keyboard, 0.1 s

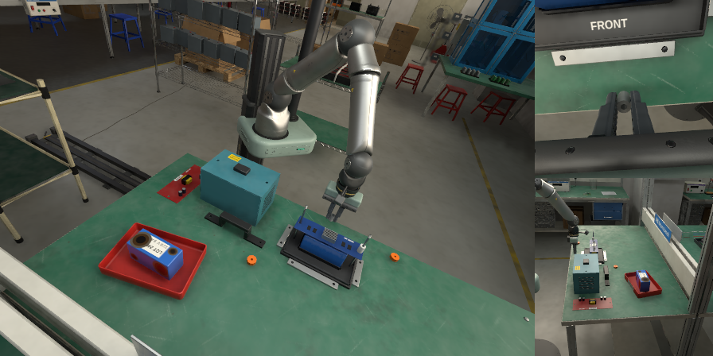R 332 613 593, 0 100 0, -90 0 44, 15. Base. Camera 662, 11 63 77, 98 -17 0

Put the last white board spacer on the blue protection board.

> a2 r8 s1 x15
